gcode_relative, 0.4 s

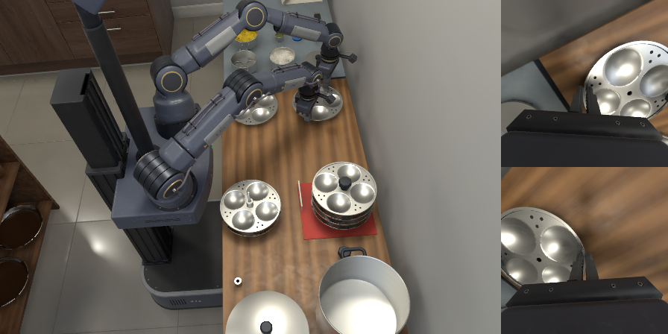R 532 194 25, 3 5 -100, -48 -87 -6, 5. L 625 359 25, -3 -5 -100, -48 -87 6, 6. Base. Camera 364 -916 1276, -4 58 -81, 100 -4 -7

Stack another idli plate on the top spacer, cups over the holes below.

T1 G91 G1 X-1.4 Y-3.5 Z6.2 A0.0 B0.0 C0.0 S0.0
T2 G91 G1 X-2.3 Y-3.0 Z6.1 A0.0 B0.0 C0.0 S0.0
